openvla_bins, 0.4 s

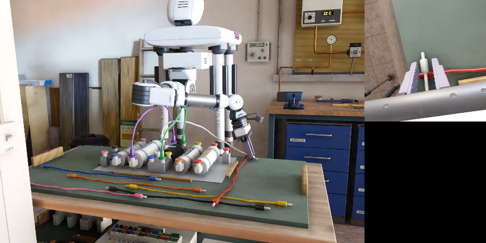R 281 133 1367, 34 94 7, -33 18 -93, 26. Base. Camera 429, -2 -98 -18

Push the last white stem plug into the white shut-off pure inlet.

128 128 128 128 128 128 1 128 128 128
